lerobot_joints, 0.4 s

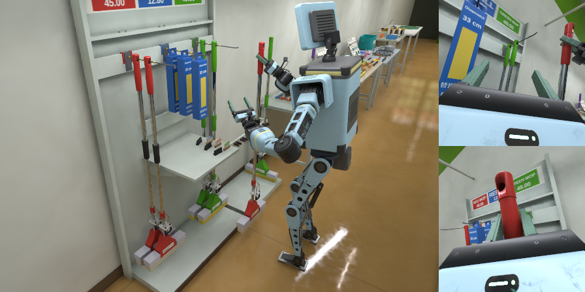R joints 69 10 -69 127 -49 -73 -114, 405 38 575, 76 24 60, 30 -95 1, 34. L joints -7 63 -13 126 -118 -44 -11, 392 297 376, 70 -39 60, -50 -87 1, 92. Torso joints 518. Base. Camera -417 1744 961, 48 -75 -46, -84 -54 0
{"right_j1.pos": 68.8, "right_j2.pos": 10.0, "right_j3.pos": -68.7, "right_j4.pos": 126.8, "right_j5.pos": -48.8, "right_j6.pos": -73.1, "right_j7.pos": -113.8, "right_grip.pos": 31, "left_j1.pos": -7.5, "left_j2.pos": 63.0, "left_j3.pos": -13.2, "left_j4.pos": 126.1, "left_j5.pos": -118.5, "left_j6.pos": -43.7, "left_j7.pos": -11.3, "left_grip.pos": 83, "t1.pos": 518.1, "forward.pos": 0.0, "left.pos": 0.0, "turn_left.pos": 0.0}

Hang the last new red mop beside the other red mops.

{"right_j1.pos": 68.8, "right_j2.pos": 9.9, "right_j3.pos": -68.6, "right_j4.pos": 126.5, "right_j5.pos": -48.9, "right_j6.pos": -73.0, "right_j7.pos": -113.6, "right_grip.pos": 22, "left_j1.pos": -7.5, "left_j2.pos": 62.9, "left_j3.pos": -13.3, "left_j4.pos": 126.0, "left_j5.pos": -118.5, "left_j6.pos": -43.7, "left_j7.pos": -11.3, "left_grip.pos": 83, "t1.pos": 518.3, "forward.pos": 2.5, "left.pos": 58.3, "turn_left.pos": 0.0}
